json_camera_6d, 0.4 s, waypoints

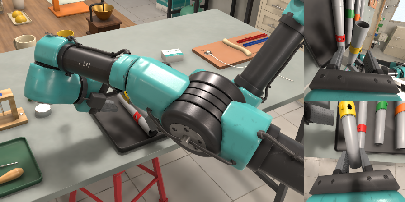R 14 46 851, -48 32 82, 75 -34 57, 31. L -90 -14 880, 76 12 64, 45 -80 -39, 56. Camera 616, 2 -82 -57
{"right": {"position": [0.014, 0.046, 0.851], "rotation": [-0.463, -0.883, 0.077, 0.747, -0.342, 0.570], "gripper": 0.031}, "left": {"position": [-0.090, -0.014, 0.880], "rotation": [-0.464, -0.588, 0.663, 0.454, -0.800, -0.392], "gripper": 0.056}}

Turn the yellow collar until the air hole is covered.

{"right": {"position": [0.014, 0.046, 0.851], "rotation": [-0.463, -0.883, 0.076, 0.747, -0.342, 0.570], "gripper": 0.000}, "left": {"position": [-0.057, -0.013, 0.904], "rotation": [-0.464, -0.592, 0.659, 0.458, -0.797, -0.393], "gripper": 0.056}}
